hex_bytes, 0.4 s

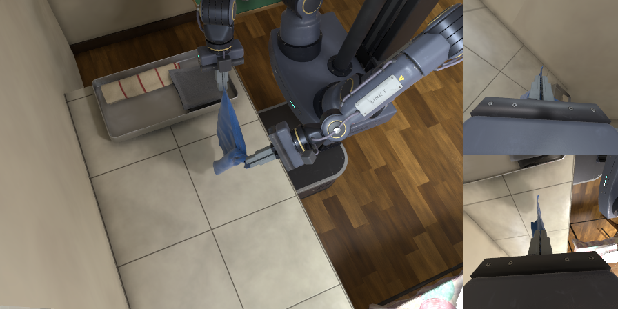R 36 918 588, 9 95 -30, 96 0 29, 2. L 112 925 369, -85 47 -25, -52 -62 59, 3. Base. Camera 1230, 6 92 38, 100 -7 0

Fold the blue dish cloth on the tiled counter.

7F65F080989D7FC7D3FFA8BF8A89F28527AB7F8F20800800800
